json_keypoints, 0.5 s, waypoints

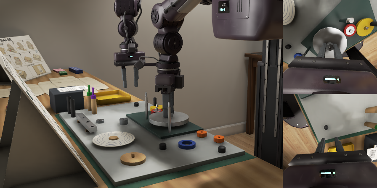R 394 -262 93, 0 0 -100, 98 -18 0, 32. L 397 43 58, 1 0 -100, -70 -71 0, 25. Base. Camera 861 903 342, -39 -89 -23, -91 41 -3
{"right": {"points": [394.3, -262.3, 212.9, 368.9, -257.3, 92.9, 420.1, -266.5, 93.0]}, "left": {"points": [396.5, 43.2, 177.9, 381.5, 27.0, 57.9, 413.0, 58.9, 58.0]}, "base": [0.0, 0.0, 0.000]}

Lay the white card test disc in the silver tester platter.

{"right": {"points": [394.0, -262.2, 213.1, 368.6, -257.2, 93.0, 419.8, -266.4, 93.1]}, "left": {"points": [396.4, 43.5, 178.0, 376.0, 22.3, 57.8, 418.1, 64.9, 58.1]}, "base": [-0.2, -0.1, 0.000]}
